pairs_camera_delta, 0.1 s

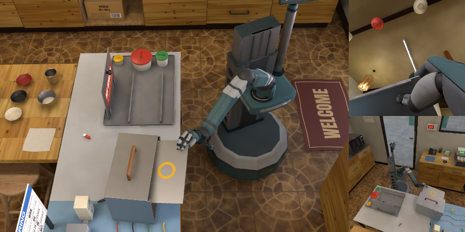R 30 142 1791, -52 62 -58, -13 -73 -66, 0, tips 15 34 123, 21 46 124, 4 47 124. Base. Camera 1775, -3 -60 -80

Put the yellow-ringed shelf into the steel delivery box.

position x=-10 y=-1 z=+7 rotation rx=+0.7 ry=+1.6 rz=-1.2 thumb thumb_x=+5 thumb_y=+27 thumb_z=-11 index index_x=-3 index_y=-19 index_z=-10 middle middle_x=+1 middle_y=-7 middle_z=-4 | base forward=+0 left=+0 turn_left=+0.0
